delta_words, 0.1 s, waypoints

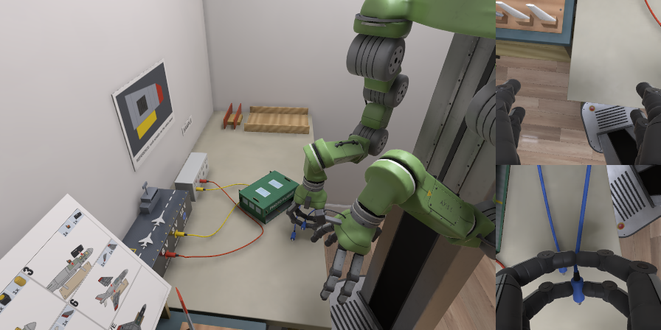R 165 678 651, -6 100 -3, 91 4 -40, 0, tips 19 -8 130, 18 4 131, -18 11 129, -18 -13 130. L 160 545 398, -35 94 -2, 6 5 100, 126, tips 18 74 147, 18 -74 147, -18 -74 147, -18 74 147. Base. Camera 732, -1 57 82, 100 3 0

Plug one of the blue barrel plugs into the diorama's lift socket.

R left 39 up 65 near 13 tipnear 3 tipleft 12t500516488i500475479m500477483r500525483 L right 0 B500500500
